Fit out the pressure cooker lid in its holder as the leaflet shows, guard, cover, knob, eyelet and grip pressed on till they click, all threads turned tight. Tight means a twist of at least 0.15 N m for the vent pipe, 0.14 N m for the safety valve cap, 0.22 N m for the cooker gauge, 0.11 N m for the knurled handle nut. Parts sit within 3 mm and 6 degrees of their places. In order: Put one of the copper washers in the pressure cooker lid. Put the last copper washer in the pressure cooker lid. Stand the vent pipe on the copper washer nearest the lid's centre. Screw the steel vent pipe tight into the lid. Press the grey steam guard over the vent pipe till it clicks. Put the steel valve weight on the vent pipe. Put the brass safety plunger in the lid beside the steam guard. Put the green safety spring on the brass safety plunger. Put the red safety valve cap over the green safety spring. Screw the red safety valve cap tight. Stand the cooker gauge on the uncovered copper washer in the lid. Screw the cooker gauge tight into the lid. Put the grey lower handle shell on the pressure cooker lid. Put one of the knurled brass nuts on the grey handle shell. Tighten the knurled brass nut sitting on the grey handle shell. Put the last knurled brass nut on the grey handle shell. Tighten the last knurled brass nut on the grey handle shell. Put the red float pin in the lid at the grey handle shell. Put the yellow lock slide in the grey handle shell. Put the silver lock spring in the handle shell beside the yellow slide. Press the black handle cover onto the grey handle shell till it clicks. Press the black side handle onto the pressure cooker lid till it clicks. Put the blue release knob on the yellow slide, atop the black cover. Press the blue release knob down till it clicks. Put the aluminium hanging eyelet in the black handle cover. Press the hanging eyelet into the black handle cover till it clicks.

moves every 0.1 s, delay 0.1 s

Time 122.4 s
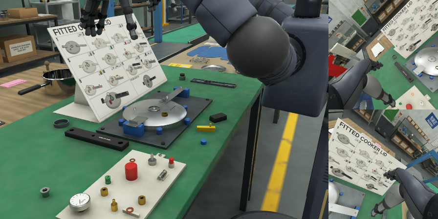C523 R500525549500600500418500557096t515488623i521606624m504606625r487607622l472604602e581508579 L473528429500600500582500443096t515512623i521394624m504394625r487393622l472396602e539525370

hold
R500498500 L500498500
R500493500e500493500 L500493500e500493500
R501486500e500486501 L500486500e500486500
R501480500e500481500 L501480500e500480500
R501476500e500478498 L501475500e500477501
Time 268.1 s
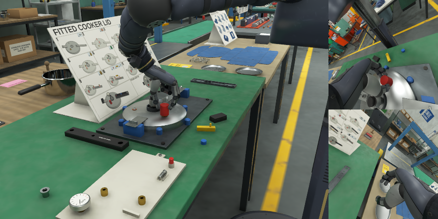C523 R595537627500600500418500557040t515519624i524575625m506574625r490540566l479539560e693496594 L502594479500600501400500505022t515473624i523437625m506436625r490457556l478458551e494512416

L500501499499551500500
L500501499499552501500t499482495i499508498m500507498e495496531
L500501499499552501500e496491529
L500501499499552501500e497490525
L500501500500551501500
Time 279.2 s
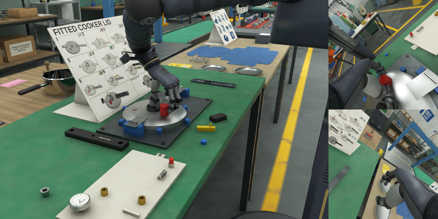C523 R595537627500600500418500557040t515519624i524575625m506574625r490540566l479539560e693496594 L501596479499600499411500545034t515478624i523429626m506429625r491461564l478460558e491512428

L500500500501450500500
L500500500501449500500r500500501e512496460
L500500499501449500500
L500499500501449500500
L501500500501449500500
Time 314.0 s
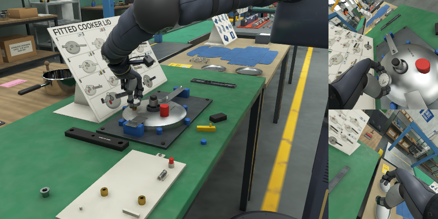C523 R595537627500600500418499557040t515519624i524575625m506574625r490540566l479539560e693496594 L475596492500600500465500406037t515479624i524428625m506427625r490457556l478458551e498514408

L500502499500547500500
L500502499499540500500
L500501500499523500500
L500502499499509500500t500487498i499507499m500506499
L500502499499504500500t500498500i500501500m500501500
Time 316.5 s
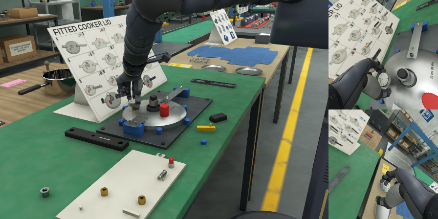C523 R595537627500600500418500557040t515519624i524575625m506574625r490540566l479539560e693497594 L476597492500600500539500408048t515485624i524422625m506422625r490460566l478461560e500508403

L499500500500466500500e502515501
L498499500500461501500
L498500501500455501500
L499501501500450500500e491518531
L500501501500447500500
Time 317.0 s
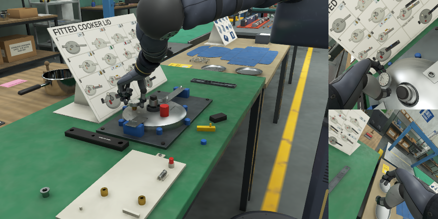C523 R595537627500600500418499557040t515519624i524575625m506574625r490540566l479539560e693497594 L475597492500600500588500453048t515485624i524422625m506422625r490460566l478461560e500517405

L500500501499447500500
L500501500499447500500
L500501499499447500500e497519543
L501501499499447499500
L501500501499452499500t500495500i500505500m500505500
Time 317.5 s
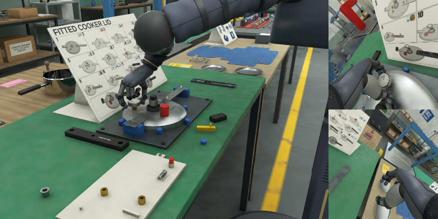C523 R595537627500600500418500557040t515519624i524575625m506574625r490540566l479539560e693497594 L475597492499600501587500550048t515485624i524422625m506422625r490460566l478461560e496528426

L502501501499471499500
L501501500499490499500t500495500i500505500m500505500
L500500499499497500500t500495500i500505500m500505500
L500500499500498500500t501495499i500502499m500502499
Lt501487498i499505499m500504499r500500498l501500498
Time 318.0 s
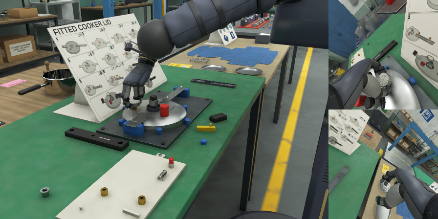C523 R595537627500600500418500557040t515519624i524575625m506574625r490540566l479539560e693497594 L475597492499600500554500584039t515482625i524427626m506427625r490460566l478461560e497533436

Lt502478495i499508498m500508497r500500497
Li499509498l501500497
Lt502478494i499511498m500510497r500500497
L500500499500505500500r500500497l500500498
L500500499500524500500r500500497l500500498e496489486
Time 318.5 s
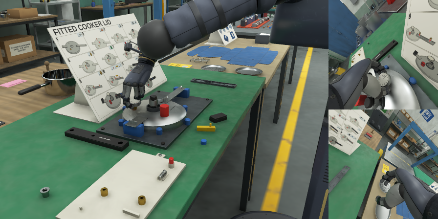C523 R595537627500600500418500557040t515519624i524575625m506574625r490540566l479539560e693497594 L475597492500600500554500584037t515479624i524428625m506428625r490460563l479460557e497534436

L499500500500544500500t502478495r500500497l500500498
L499500500500552500500
L500499500500553500500r500499497l500499498e500478460
L500500500500553500500
L499500500500553500500
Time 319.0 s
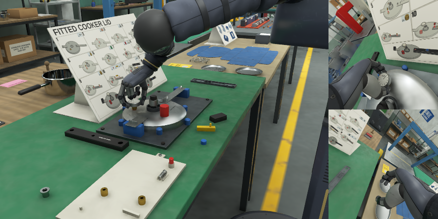C523 R595537627500600500418499557040t515519624i524575625m506574625r490540566l479539560e693497594 L475597492500600500597500524036t515479624i524428625m506428625r491460559l479460554e496525421

L500500500501553500500r499499499l500499498
L500500500501551500500e508478468
L500500500501546499500
L501500500500542499500r500499499e501479489
L501500500500536500500
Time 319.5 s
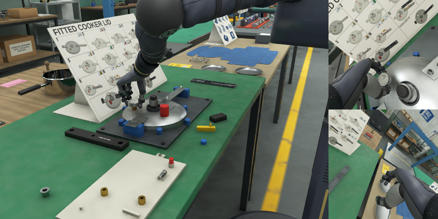C523 R595537627500600500418499557040t515519624i524575625m506574625r490540566l479539560e693496594 L475597492500600499575500434036t515479624i524428625m506428625r490459557l478459551e500514404

L501500501501527500500
L501500501501520499500
L501500501500518499500e493483511
L500500500500518500500
L500500500500517500500e497495506
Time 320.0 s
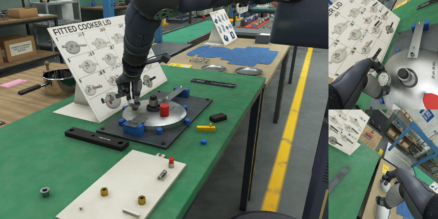C523 R595537627500600500418499557040t515519624i524575625m506574625r490540566l479539560e693496594 L475598492500600500533500406036t514479624i524428625m506427625r490458556l478459551e498505405

L500500500500518500500
L500500500500521500500e502515498
L500500500500523500500e503521498
L500500500500524500500e503521500
L501500501500525500500e502520504
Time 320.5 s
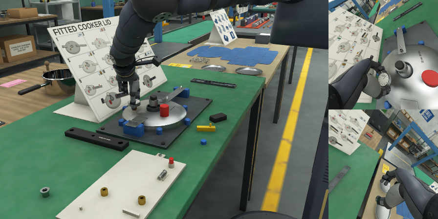C523 R595537627500600500418500557040t515519624i524575625m506574625r490540566l479539560e693497594 L475597492500600500496500400036t515479624i524428625m506428625r490458556l478459551e498509406

L501500500500534500500
L501500500500546500500
L501500500500552500500
L501500500500551500500
L501500500500534500500
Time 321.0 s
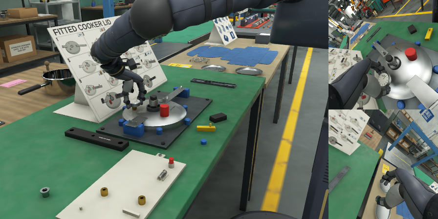C523 R595537627500600500418500557040t515519624i524575625m506574625r490540566l479539560e693497594 L475598492500600500430500428036t515479624i524428625m506428625r490458556l478459551e495519418

L501500500499514501500t501482496i499509498m500508498r500499500
L501500500499505501500t500493499i499503499m500503499
Lt499500500i500499500m500499500r500501500
Lt500501500i500498500m500498500r500501500
Lt500502500i500496500m500496500
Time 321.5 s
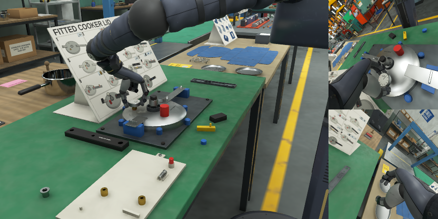C523 R595537627500600500418500557040t515519624i524575625m506574625r490540566l479539560e693497594 L475597493500600500411500455038t515481625i524427625m506427625r490458556l478459551e494520426

Lt500503500i500495500m500495500
L500500499500501500500t500504500r500501502l501502502
Lt500503500r500501506l500502505
Lt500501500l500502505
L500500500500497500500
